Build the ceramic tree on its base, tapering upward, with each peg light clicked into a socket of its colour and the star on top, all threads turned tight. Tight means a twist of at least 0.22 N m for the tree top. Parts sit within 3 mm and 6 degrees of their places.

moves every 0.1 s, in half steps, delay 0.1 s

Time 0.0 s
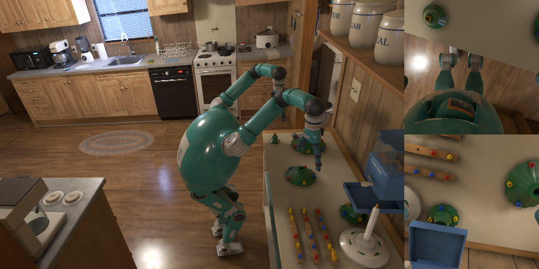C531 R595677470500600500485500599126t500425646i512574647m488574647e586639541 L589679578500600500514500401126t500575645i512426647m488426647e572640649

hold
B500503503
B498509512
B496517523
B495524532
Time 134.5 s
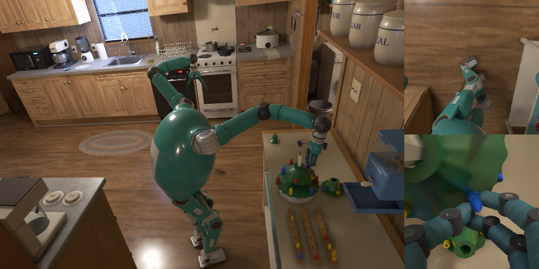C531 R609711499490599510520492598000t500494643i512516646m488500643e563656546 L471682707500600500599500485126t500575645i512426647m488426647e406632672

R500492500t500497500i500503500m500503500
R500488500t500496500i500503500m500504500
R499484502t500487501i500511500m500518502
R500466500t500486502i500508500m500519503
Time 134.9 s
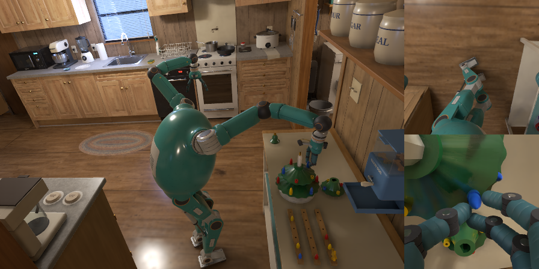C531 R609710499490599510520493598005t500490643i512519646m488504643e562655546 L471682706500600500599500485126t500575645i512426647m488426647e406632671

R500450494501496498500i500503500m500516502
R497454463499490497500t500494501m500509501
R494470430497484497500i500498500m500504501
R493496410498482495500
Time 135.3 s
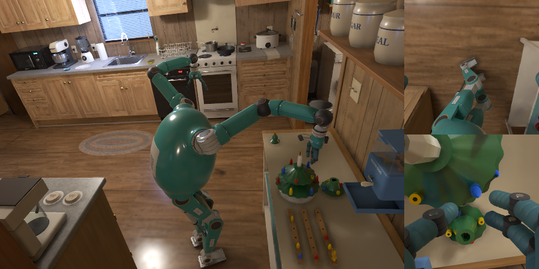C531 R609700494491599508515493599029t500477645i512524646m488522646e563650540 L471682707500600500599500485126t500575645i512426647m488426647e406632672

R491522403500482496500
R489536402500482496500m500501500
R491540403497484497500
R492540407497484497500
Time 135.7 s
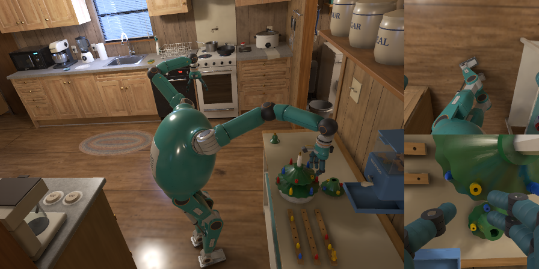C531 R607705473494600507501493600031t500476645i512524646m488523647e567652527 L471682706500600500599500485126t500575645i512426647m488426647e406632672

R491542405497484497500
R491542405496482494500
R492542407496482494500
R491542405497484497500
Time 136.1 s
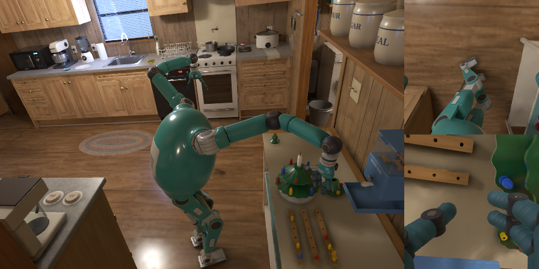C531 R606715450496600504486495599031t500476645i512524646m488524647e570657512 L471682706500600500599500485126t500575645i512426647m488426647e406632671

R491542405497484497500
R491542405498484495500
R492542407497484497500
R492542418497486497500
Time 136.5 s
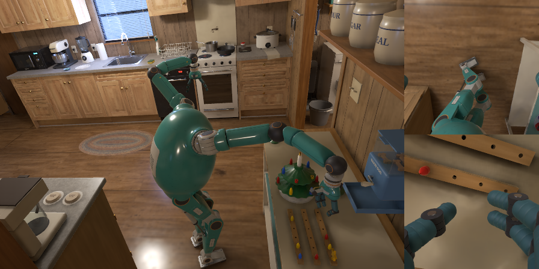C531 R604723432498600503476497597031t500476645i512524646m488524647e569664493 L471682706500600500599500485126t500575645i512426647m488426647e406632671

R494542431497488497500
R496534460497492497500
R498528482
hold
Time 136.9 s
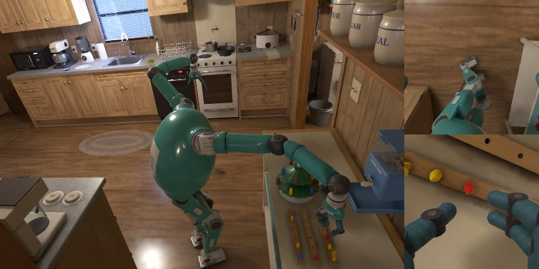C531 R603731420500600501469499595031t500476645i512524646m488524647e566669483 L471682706500600500599500485126t500575645i512426647m488426647e406632671

R502506501
hold
hold
R500514500t500504500i500496500m500496500
